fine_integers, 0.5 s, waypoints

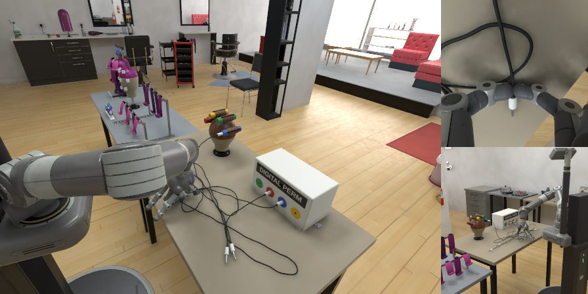R 458 114 4, -12 16 -98, -91 -40 5, 0, tips 0 -14 157, 30 124 158, 0 8 160, -30 124 158. Camera 346 -621 724, 32 79 -52, 93 -36 3
45772,11368,421,-25616,16782,2875,0,0,-1430,15729,3034,12353,15806,0,784,16019,-3034,12416,15754

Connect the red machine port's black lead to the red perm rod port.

45672,11362,3525,-25610,16821,2958,0,0,-1251,15744,3034,11602,16358,0,257,15747,-3034,11732,16280
